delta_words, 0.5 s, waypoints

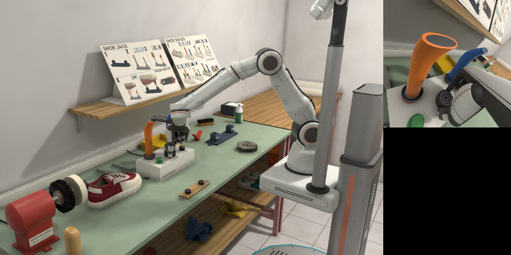R -101 669 1596, -12 99 4, -1 -4 100, 29, tips 21 32 177, 21 101 178, 9 64 89, -14 60 80, -31 60 72. Base. Camera 762, 0 32 95, 100 0 0

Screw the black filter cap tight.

R right 1 down 1 tipaway 3 cw 33 tipleft 8 close 15t502528493i504471493m500500500r500500500l501500501 B500500500
